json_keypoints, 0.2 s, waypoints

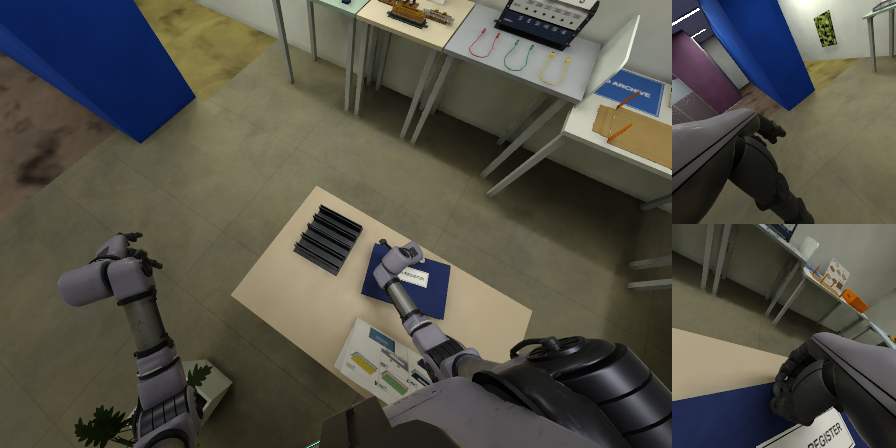R 321 -367 831, 1 0 -100, 15 -99 0, 17, tips 14 30 124, 22 63 125, 5 61 125, -12 43 56, -28 40 51. L 576 432 1112, 14 -6 -99, -92 -39 -11, 96, tips 15 12 123, 26 -105 124, 5 -106 125, -16 -106 122, -40 -102 103. Base. Camera 212 -21 1766, 34 -14 -93, -37 -93 0
{"right": {"points": [319.6, -367.6, 951.1, 318.1, -349.1, 831.1, 323.6, -385.6, 831.1], "thumb": [14.1, 30.1, 124.3], "index": [21.9, 62.8, 125.0], "middle": [5.0, 61.3, 125.2], "ring": [-11.8, 42.9, 55.8], "little": [-27.7, 39.9, 50.9]}, "left": {"points": [558.8, 438.8, 1230.7, 522.6, 409.3, 1105.8, 628.7, 454.3, 1118.3], "thumb": [15.0, 12.0, 123.1], "index": [25.9, -105.5, 124.4], "middle": [5.0, -106.2, 125.3], "ring": [-16.1, -106.3, 121.7], "little": [-39.7, -102.0, 103.2]}, "base": [0.0, 0.0, 0.000]}

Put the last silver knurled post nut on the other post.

{"right": {"points": [318.6, -366.6, 949.1, 323.4, -356.6, 829.1, 316.2, -377.5, 829.1], "thumb": [15.7, 46.7, 119.4], "index": [21.9, 56.1, 122.4], "middle": [5.0, 53.0, 122.2], "ring": [-11.6, 43.0, 55.8], "little": [-27.3, 39.2, 51.5]}, "left": {"points": [558.7, 438.9, 1230.5, 522.3, 409.2, 1105.8, 628.5, 454.2, 1118.0], "thumb": [15.0, 11.9, 123.1], "index": [25.9, -105.4, 124.4]}, "base": [0.1, 0.1, 0.000]}
